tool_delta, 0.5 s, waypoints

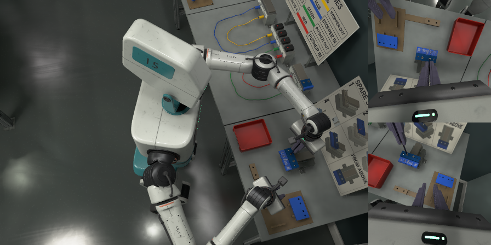R 340 1293 259, 49 84 24, 44 -1 -90, 24. L 424 1275 434, -1 100 0, -56 0 83, 4. Base. Camera 1432, -2 92 40, 100 3 0

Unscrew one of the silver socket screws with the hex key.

R500500500 L501500503500500609496 B500500500
